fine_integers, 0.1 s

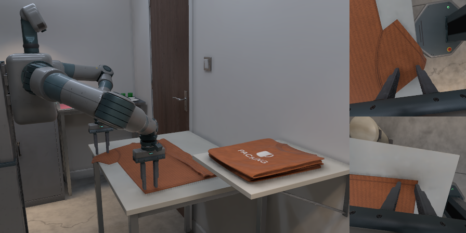R 457 -370 827, 0 0 -100, -100 0 0, 40. L 358 148 832, 0 0 -100, -100 0 0, 48. Base. Camera 61 -1531 1411, 40 89 -23, 91 -41 -1
45714,-36951,82720,22215,-22157,8,3961,35784,14844,83174,-22200,22212,50,4761,0,0,0

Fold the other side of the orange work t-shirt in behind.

45758,-36930,81866,22223,-22166,18,3961,35774,15801,81917,-22193,22202,39,4761,-9,-2,-1
